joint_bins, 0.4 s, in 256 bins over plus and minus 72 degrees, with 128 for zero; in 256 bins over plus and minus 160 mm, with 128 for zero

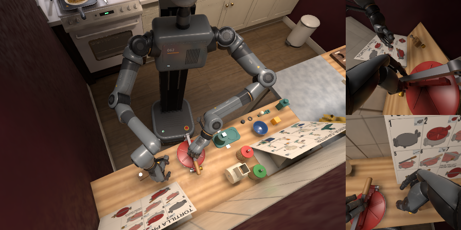R joints 42 36 -23 86 60 -90 56, 640 -158 152, -37 51 -77, 86 -14 -50, 18, tips 17 22 123, 26 70 125, 6 44 75, -13 40 67. L joints 57 52 -82 109 23 -34 41, 578 -2 85, 31 -3 -95, -54 82 -20, 0, tips 12 -36 123, 25 -58 124, 6 -45 63, -14 -43 56. Torso joints 724. Base. Camera 805 -192 1070, -44 11 -89, 16 99 4

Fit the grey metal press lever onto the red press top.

128 128 128 128 128 128 128 48 128 128 128 128 128 128 128 128 128 128 128 128 126 128 129 128 125 128 130 0 128 128 128 128 128 128 128 128 128 128 128 128 128 128 128 128
